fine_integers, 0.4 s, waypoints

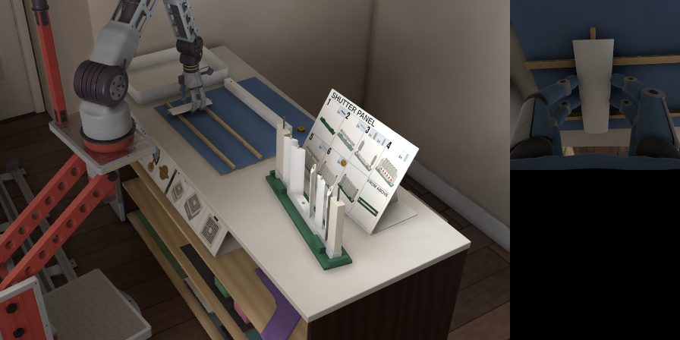R 700 207 32, -1 0 -100, -14 -99 0, 45, tips 18 -31 146, 18 30 146, -18 30 146, -18 -31 147. Base. Camera -586 -1760 1404, 51 63 -58, 78 -63 0
69983,20686,3214,31303,-2157,-99,4494,1821,-3077,14628,1842,3017,14603,-1842,3014,14641,-1842,-3059,14660,0,0,0

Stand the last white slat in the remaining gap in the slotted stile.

69559,17622,6613,31414,-2242,709,2995,1821,-2527,14533,1842,2156,14445,-1842,2044,14472,-1842,-2111,14485,1,-13,-1
